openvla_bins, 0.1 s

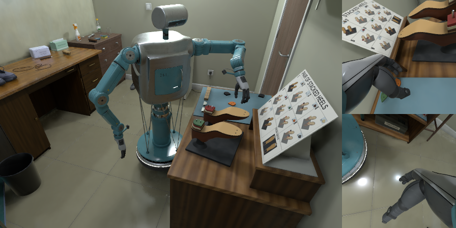R -382 270 1491, -35 50 79, 41 84 -35, 96, tips 15 -12 123, 21 106 124, 4 106 125. L 425 -94 1213, -1 84 54, -37 -51 78, 53, tips 15 -13 125, 24 -81 126, 7 -81 126. Base. Camera 1476, 1 -83 -55

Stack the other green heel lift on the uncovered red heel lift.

128 128 128 128 128 128 255 128 128 128 128 128 128 128 128 128 150 134 133 128 122 125 143 128 128 128 128 128 128 128 128 128 128 128 128
